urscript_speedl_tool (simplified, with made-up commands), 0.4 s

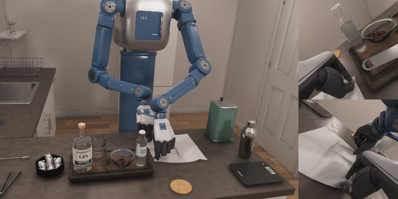R 48 777 1407, 0 100 1, 23 0 -97, 3, tips 22 51 175, 22 86 176, 10 64 89, -14 61 80, -31 59 72. L 97 775 1216, 0 100 0, -22 0 98, 0, tips 21 -54 177, 23 -76 178, 9 -62 105, -14 -57 94, -30 -56 84. Camera 797, 2 35 94, 100 -7 0

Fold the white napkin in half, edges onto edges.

right: speedl(in_tool([0.000, 0.001, 0.001, 0.00, 0.00, 0.00]), a=5)
right: rq_move(254)
right: set_thumb([0.000, 0.003, 0.000])
right: set_index([0.000, -0.003, 0.000])
right: set_middle([0.000, 0.000, 0.000])
right: set_ring([0.000, 0.000, 0.000])
right: set_little([0.000, 0.000, 0.000])
left: speedl(in_tool([0.000, 0.001, -0.002, 0.00, 0.00, 0.00]), a=5)
left: rq_move(255)
left: set_thumb([0.000, -0.010, 0.000])
left: set_index([0.001, 0.004, 0.000])
left: set_middle([0.000, 0.000, 0.000])
left: set_ring([0.000, 0.000, 0.000])
left: set_little([0.000, 0.000, 0.000])
